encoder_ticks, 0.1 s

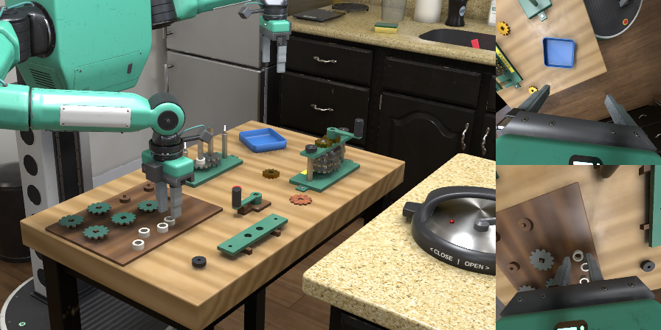R joints 84 49 -93 100 -95 83 -32, 596 -265 43, 1 1 -100, 99 -12 1, 31. L joints 107 72 -93 127 -78 96 -69, 436 329 203, 1 -1 -100, -82 58 -2, 110. Torso joints 623. Base. Camera 1488 -1197 699, -55 74 -40, 80 60 1
3006,2610,994,3188,963,2993,1688,31,3266,2865,985,3497,1155,3140,1262,110,623,0,0,2048

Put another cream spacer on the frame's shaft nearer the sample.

2991,2606,989,3183,951,2978,1689,31,3266,2865,985,3497,1155,3140,1262,110,623,0,0,2048
